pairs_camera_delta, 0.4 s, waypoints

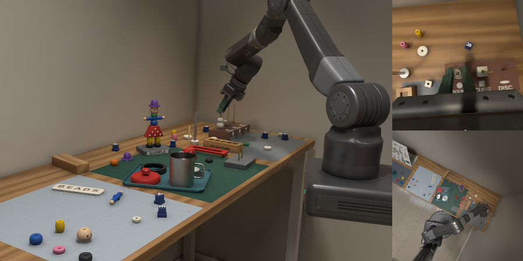R 101 -83 1886, -47 76 45, 51 -18 84, 16. Base. Camera 458, 4 -97 -23

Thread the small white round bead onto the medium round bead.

position x=-1 y=+15 z=+4 rotation rx=+0.1 ry=+0.2 rz=-0.2 grip=+11 | base forward=+0 left=+0 turn_left=+0.0
